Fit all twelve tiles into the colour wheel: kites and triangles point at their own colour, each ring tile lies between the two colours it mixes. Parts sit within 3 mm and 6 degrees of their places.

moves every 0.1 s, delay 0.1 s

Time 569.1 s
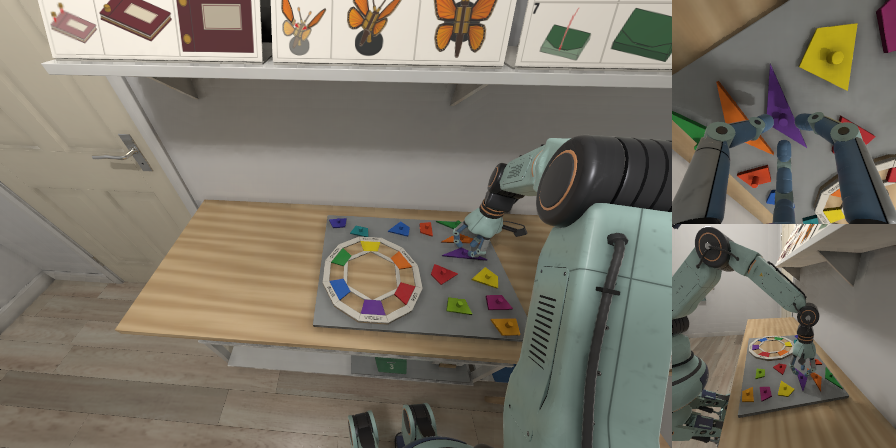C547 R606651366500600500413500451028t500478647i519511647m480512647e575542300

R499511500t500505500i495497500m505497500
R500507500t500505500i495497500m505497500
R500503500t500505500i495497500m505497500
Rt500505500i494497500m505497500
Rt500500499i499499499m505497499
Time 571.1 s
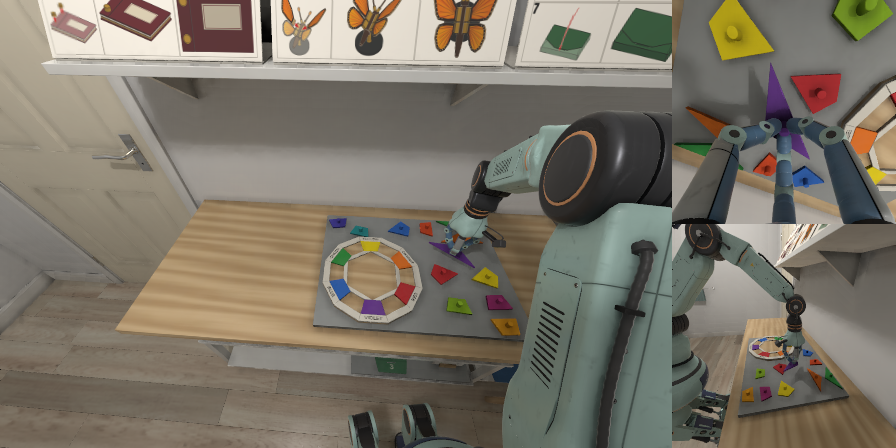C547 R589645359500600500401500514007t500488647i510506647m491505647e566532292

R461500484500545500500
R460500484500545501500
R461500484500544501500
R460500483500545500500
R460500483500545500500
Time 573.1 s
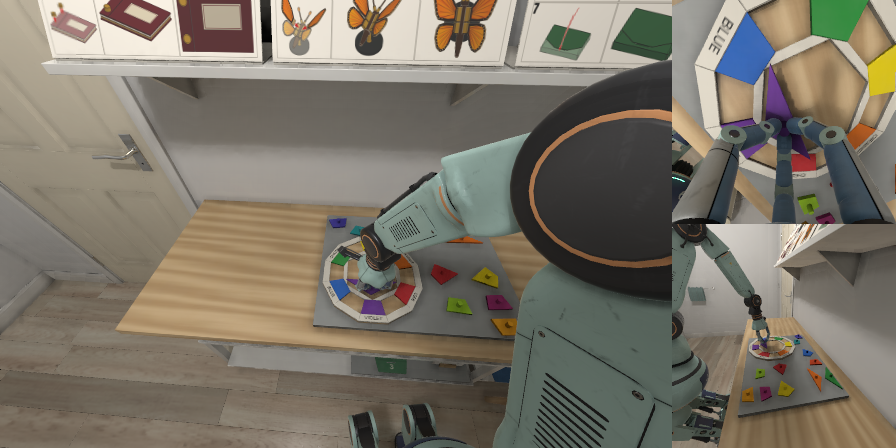C547 R526650333502598517584489553007t500488646i511506647m491506646e543519273

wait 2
R502502497
R503504495500499500500
R502504497
R501504499
R500504499
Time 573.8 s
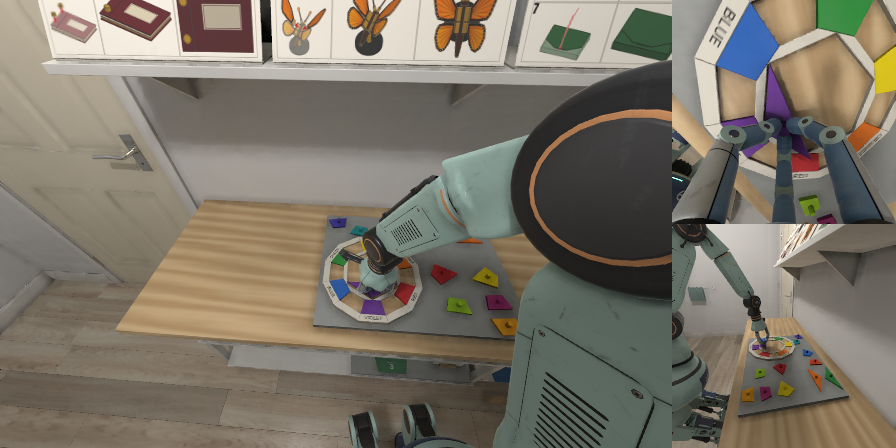C547 R527652332501598518583489554007t500488646i511506647m491506646e543519273

R500504498
R500502497
R500501497
R500502500496500500500
R500503502490500501500
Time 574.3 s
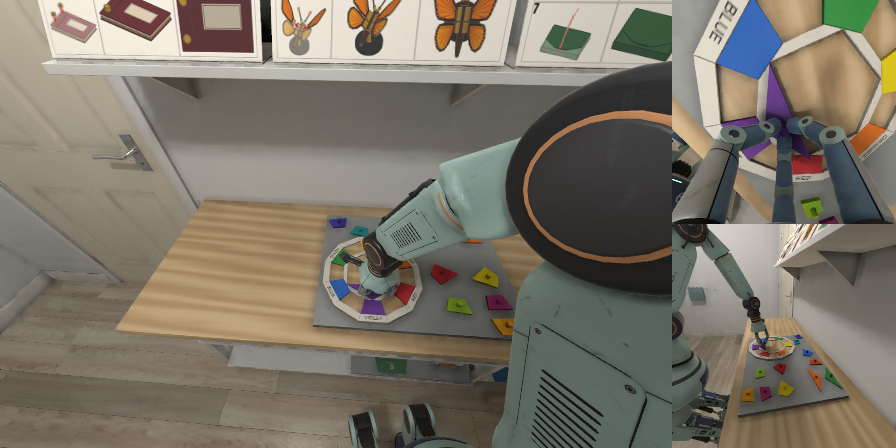C547 R527653331501598518583489554007t500488646i511506647m491506646e543520274

R500504503488500501500t500513493i483488489m516491490
R500504503489500501500t500511494i485489490m514492491
Rt500513493i483488489m516491490
R500501500498500500500t500514492i481487487m518490488
Rt500516491i479486485m520489486
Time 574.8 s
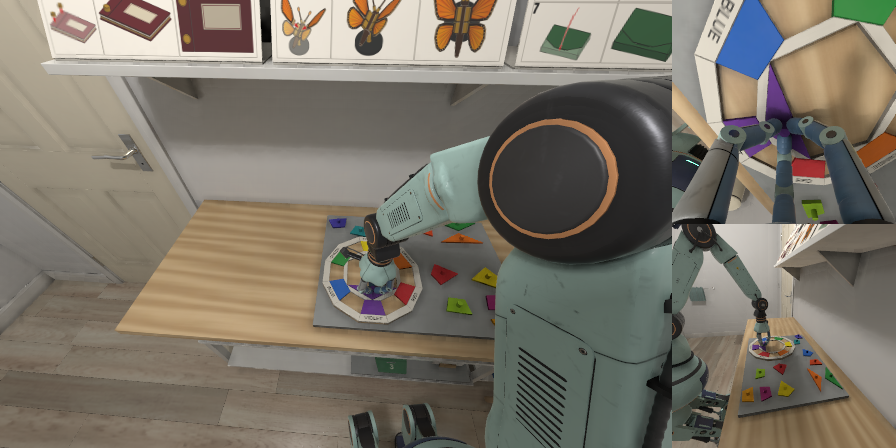C547 R527654331500600501583500555007t500489646i511506647m491506646e542523280

Rm520489487
Ri479486486
hold
Rt500512494i484489490m515491491
Rt500504498i494496497m505497497
R499500499t500499500i501500500m499500500
Rt500497500i503501500m497502500
R500500500t500495500i504502500m496502500
R500499500t500488500i510505499m489506499
R500497500t500491500m491505500
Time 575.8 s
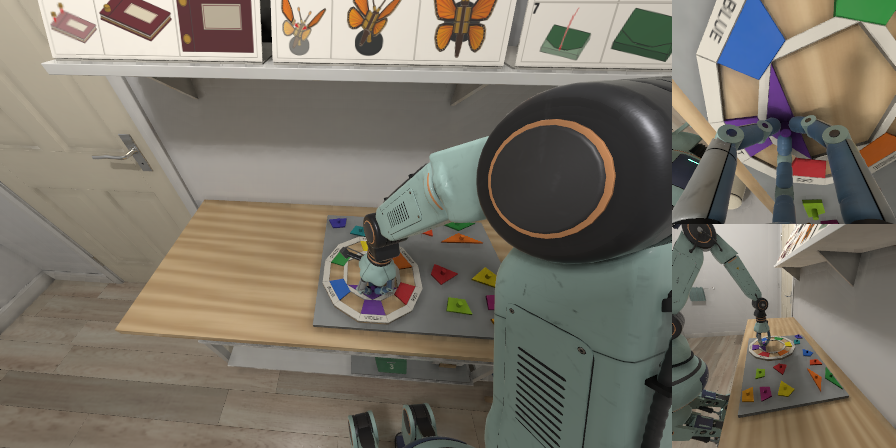C547 R527654331500600500583500555013t500486646i514508647m488508647e542523280

R500493500i505503499m494503500
R501487500501500501500i501501500
R507480499505500502500
R515476497510500502500
R531479493513500501500t500499500
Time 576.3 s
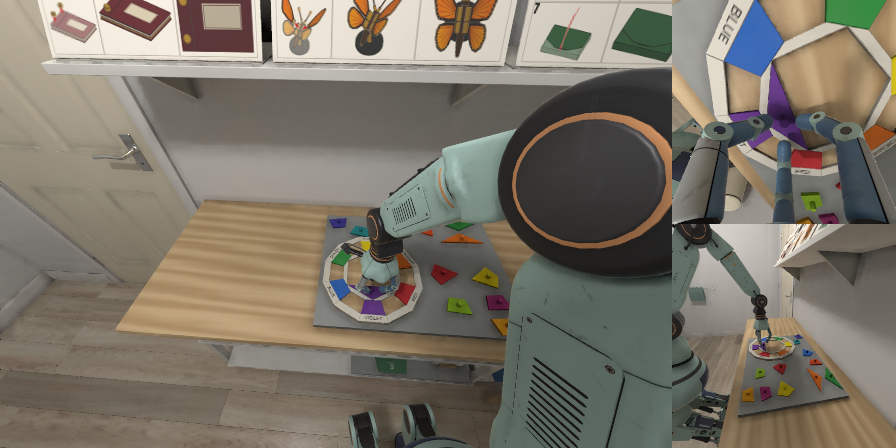C547 R528649331498600504584499555031t500477646i521512647m480512646e544520275

R546485490515499500500
R558491489513499498500
R564497488509499496500
R565501489503499495500
R563503490498500494500
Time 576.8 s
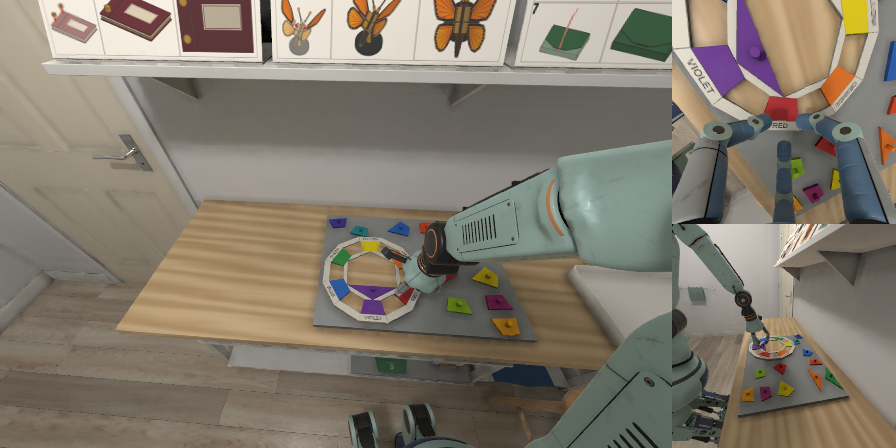C547 R553642327499596527583486554032t500476646i521512647m479512646e551513257

R560507491491500496500
R551510493486500498500
R539513496483500501500
R524514498484500502500
R512511499489500502500
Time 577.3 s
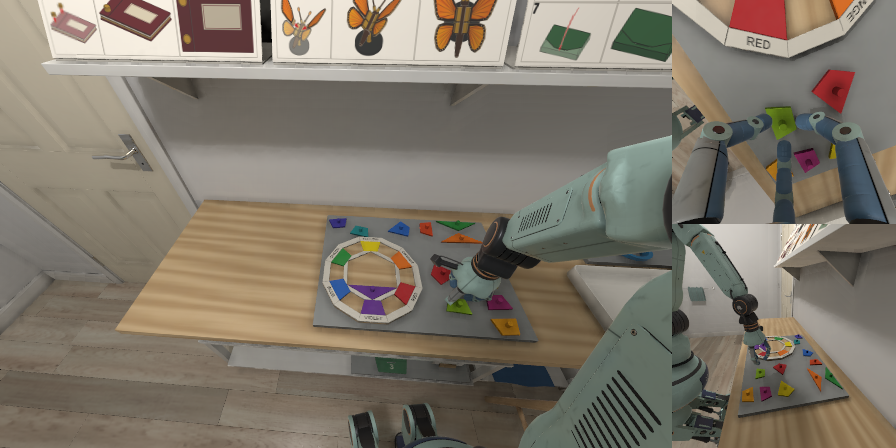C547 R582645322502599511582492557032t500476646i521512647m479512646e558516266

R504507500495500501500
R500504500
R500502500
hold
hold
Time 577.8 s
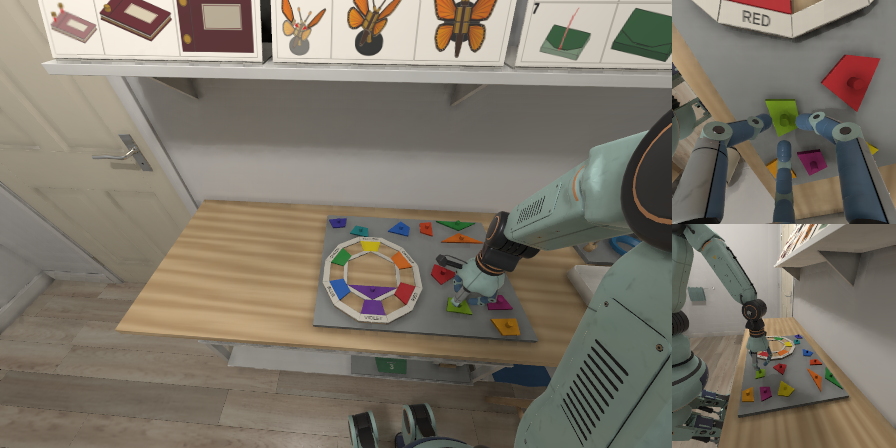C547 R585649322500600500582500558032t500476646i521512647m479512646e561519273

hold
R500505500t500504500i496497500m504498500
R501510500
R501514499t500504500i496497500m504497500
R501514499500501500500t500504500i495497500m504497500
R500511500t500504500i495498500m504497500
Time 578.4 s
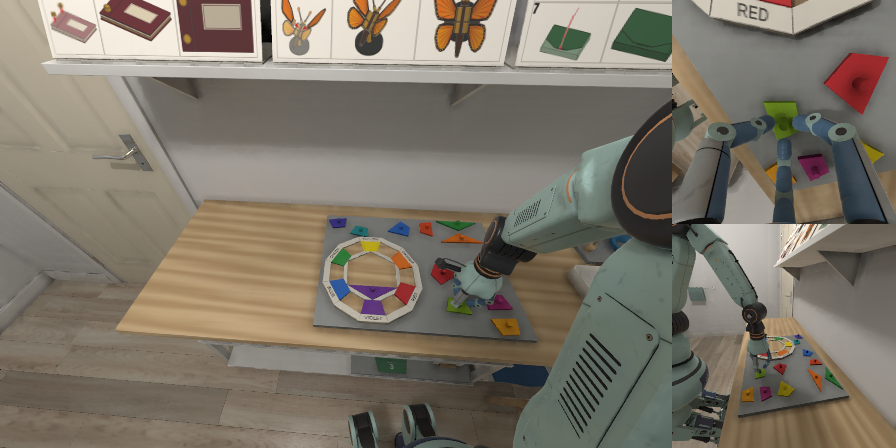C547 R585653322500600500582500558024t500480646i517510647m483510646e562520275

R500507500t500504500i495497500m504498500
Rt500504501i495497500m504498500
Rt500504501i495497500m504498500
R500500500t500505500i495497500m504497500
Rt500502499i498499499m501499499
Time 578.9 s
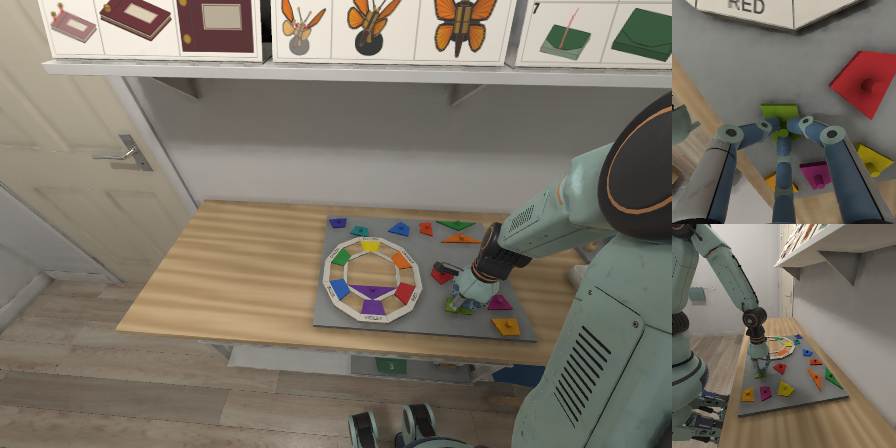C547 R585656322500600500582500557011t500486647i511506647m488507647e563522278

Rt500507496i491495494m508495495
Rt500512493i484491489m516491490
R500500500t500516491i479488485m521488486
R500496500
R500490500m520489487
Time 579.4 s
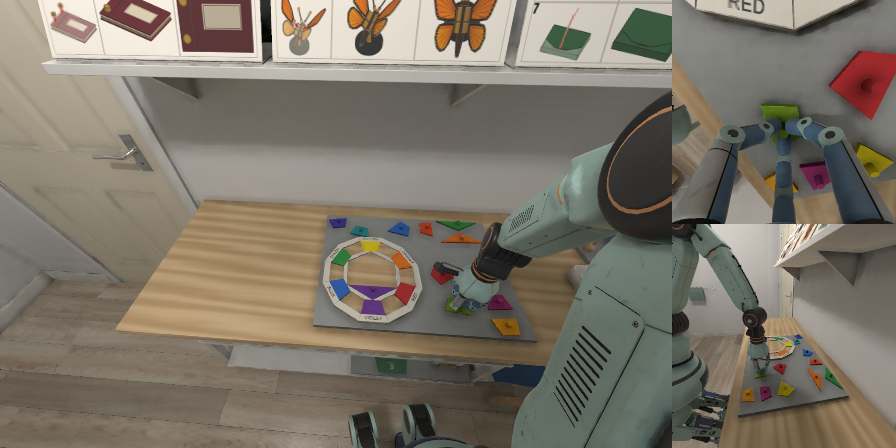C547 R585656322500600500582500557007t500488646i509505646m489506646e563522278

R499484500500499500500i481489487
R498481502500496500500
R492481506499487500500
R486483511499477500500
R480489516500468500500
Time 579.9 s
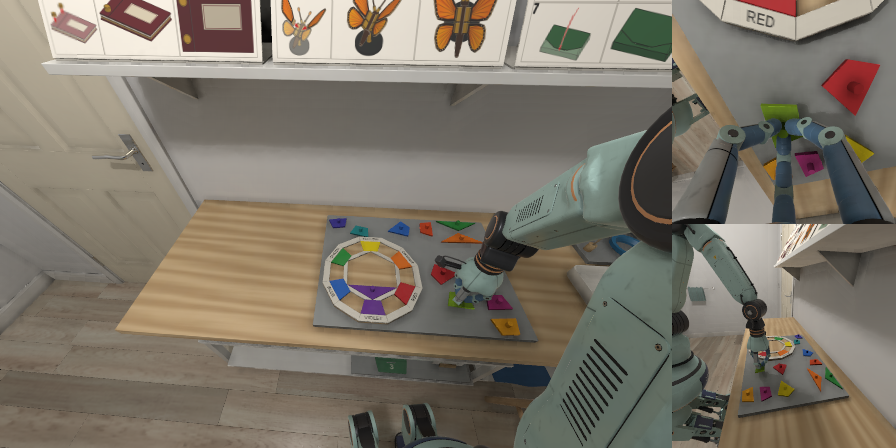C547 R583648323500600500576500565007t500488646i509505646m489506646e560519272

R475495518500461500500
R472498520500456500500
R472499521500455501500
R472500521500456501500
R472501520500456501500
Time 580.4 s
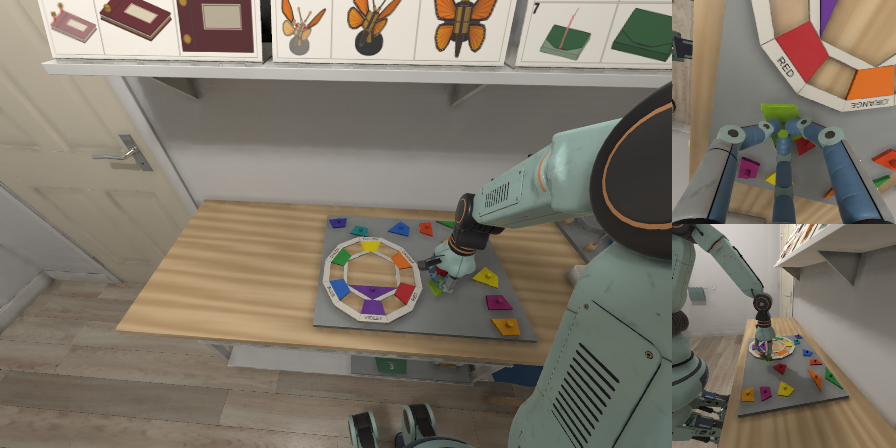C547 R570645333500600500513500599007t500488646i509505646m489506646e557519274

R472501520500455500500
R472500521500455500500
R472500520500456501500
R472500520500456501500
R472500520500456500500
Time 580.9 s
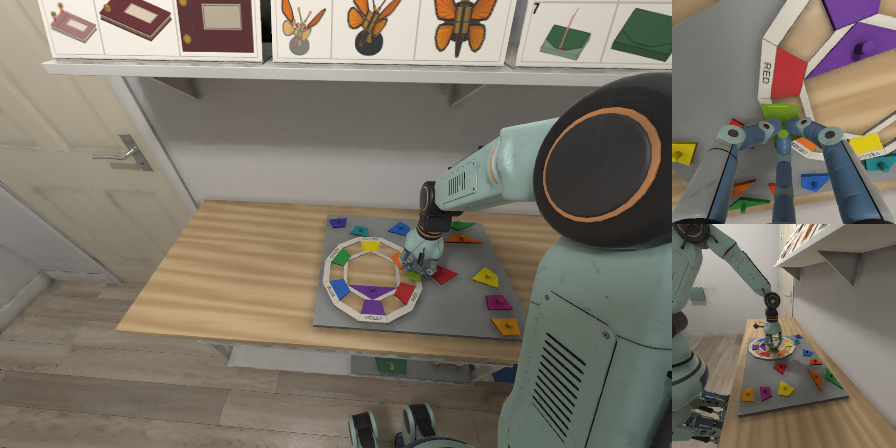C547 R555645344500600500435500576007t500488646i509505646m489506646e552523280

R473500520500456500500
R472500521500455501500
R472500521500456501500
R472500520500456500500
R473500519501456500500
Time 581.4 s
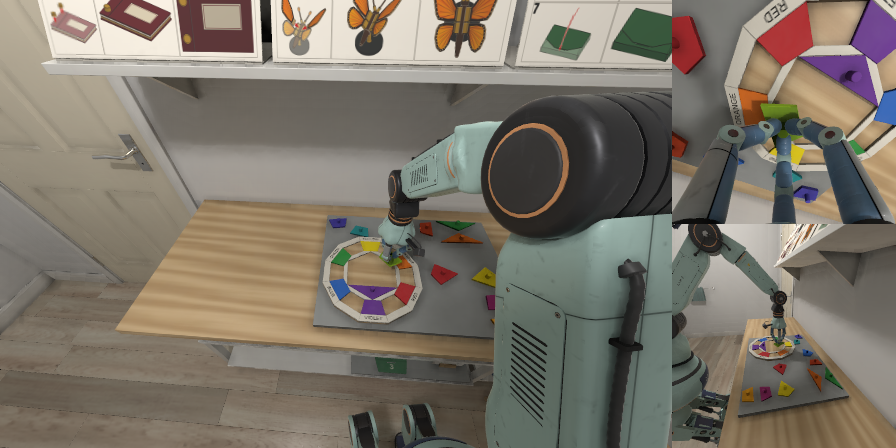C547 R539645355500600500400500501007t500488646i509505646m489506646e547528288

R473500520502456501500
R473501520503457501500
R473502519504457501500
R474504518505459501500
R480507514505468501500
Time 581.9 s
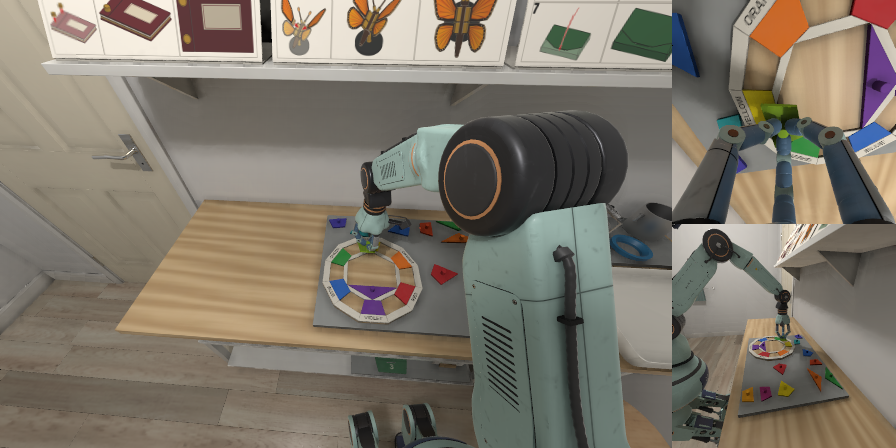C547 R524645366499600503432502427007t500488646i509505646m489506646e541534294

R485510511504476500500
R491511506503485500500
R495510503502492501500
R499508501
R500506500501500500500m521490486
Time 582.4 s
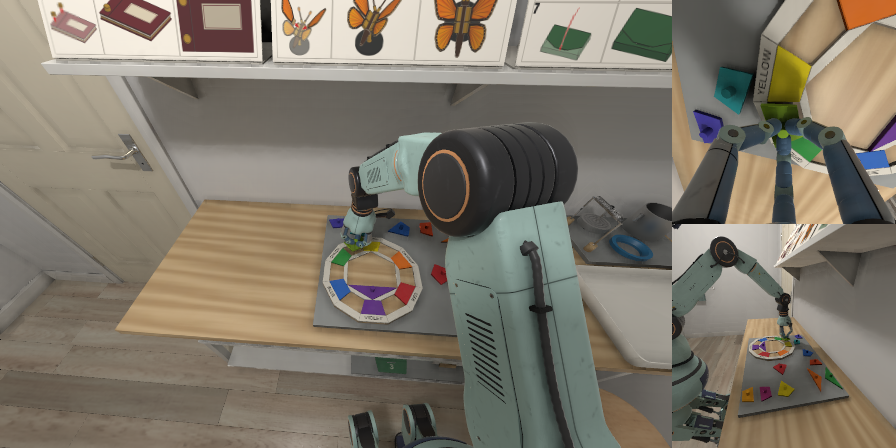C547 R517650371496600509466507406007t500488646i509505646m489506646e538538297

hold
hold
hold
hold
hold
R499501499500498501500
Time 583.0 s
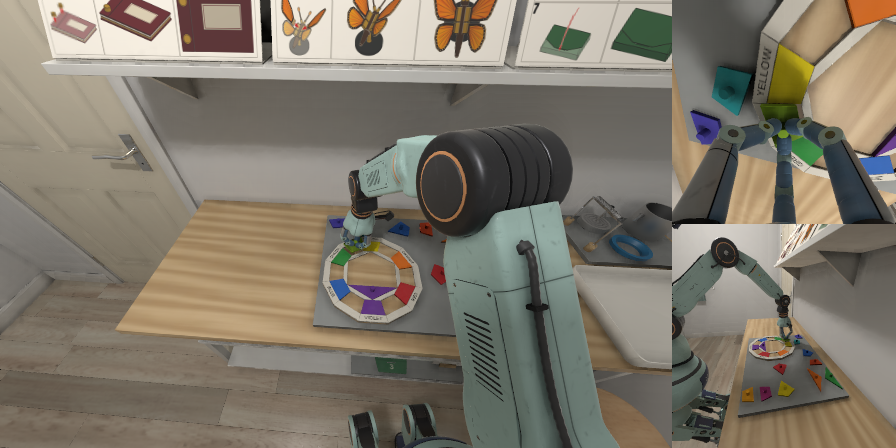C547 R517652371496599510466507406006t500488646i509505646m490506646e538538298

R497502499500497501500
R498502499
R499503499500499500500
R500503499
R501502498
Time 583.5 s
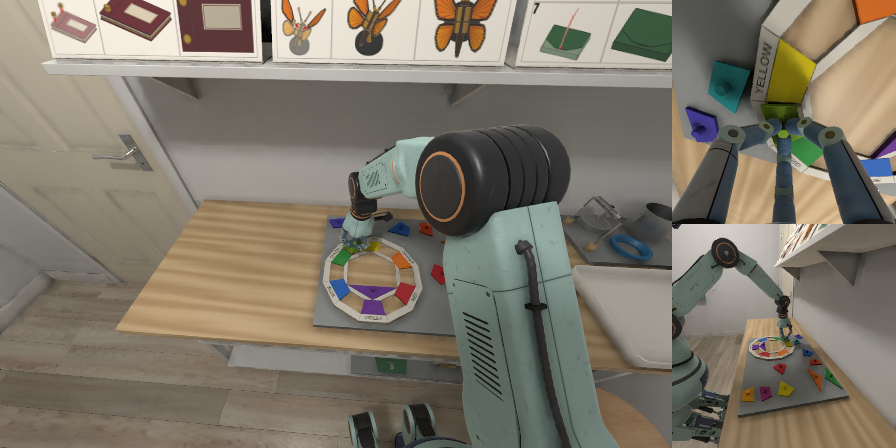C547 R516653371495599509469507405006t500488646i509505646m490506646e538538298

R501501498
R501501498499500500500
R501501499497500499500
R500502500495500498500
R499503502494500497500
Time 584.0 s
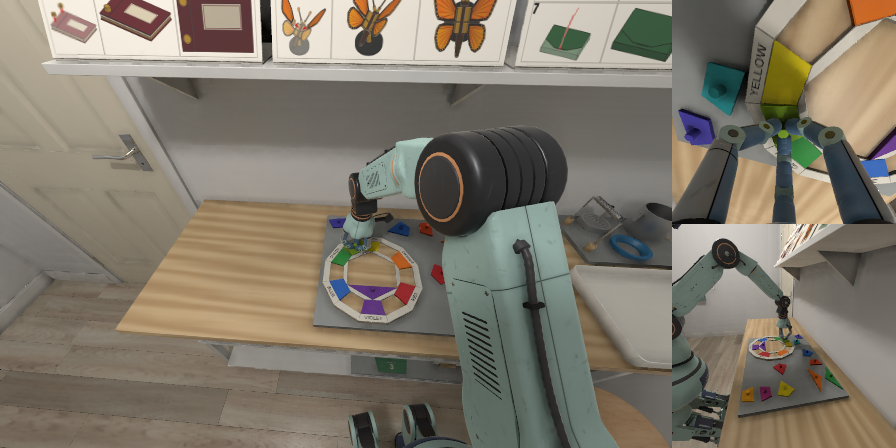C547 R517653370495600507469505405006t500488646i509505646m490506646e538539298

R499503502494500497500
R499502501496500498500
R500502500
hold
hold
R500500500t500507496i489494494m511494494
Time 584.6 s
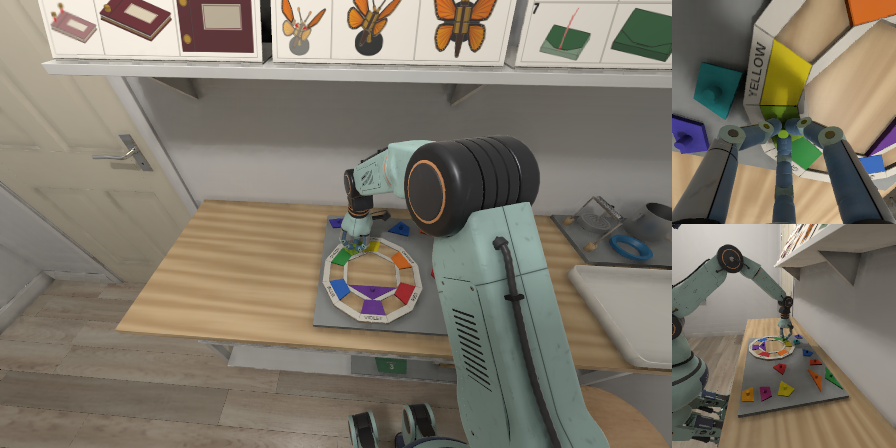C547 R516654370499600499469499405007t500487646i509505647m489506646e537543302

Rt500499500i499500500m501500500
Rt500498500i502501500m498501500
Rt500496500i503502500m497502500
R500500500t500490500i511506500m491505500
R500498500t500490500i511507500m490506500
R500492500501500500500t500494500i508505500m494504500
R500486501503500500500i503502500m498501500
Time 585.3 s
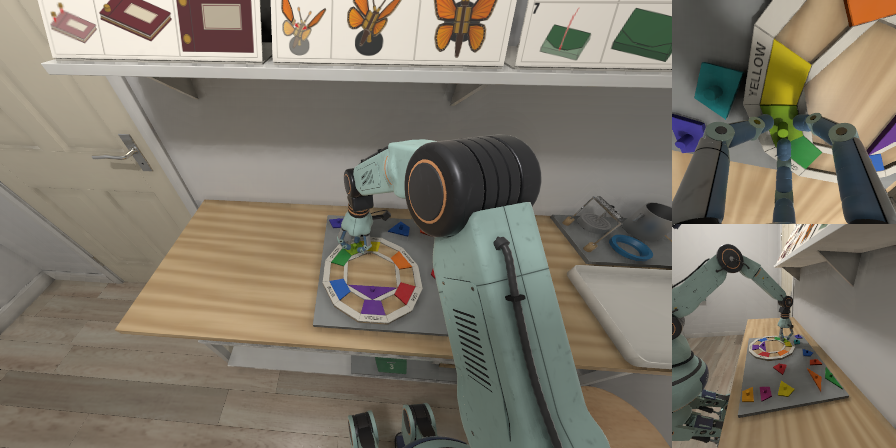C547 R516654370499600500469499405029t500477646i519511647m480512646e537543301

R499480503510500502500
R496476509517501505500
R491479520522502506500
R487485532523503507500
R483493542518504506500
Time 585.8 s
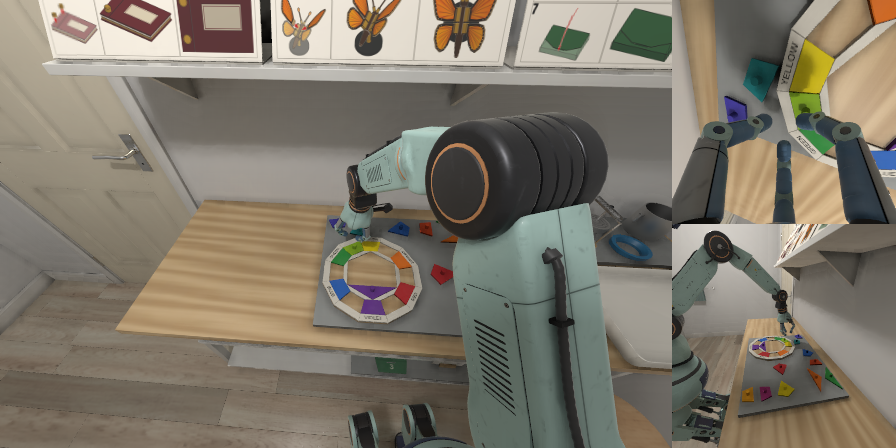C547 R514643378492596527466523409032t500476646i521512647m480512646e538534293

R482500546509504503500
R482506546498504500500
R485510540489504498500
R490513529483503496500
R494513519481502494500
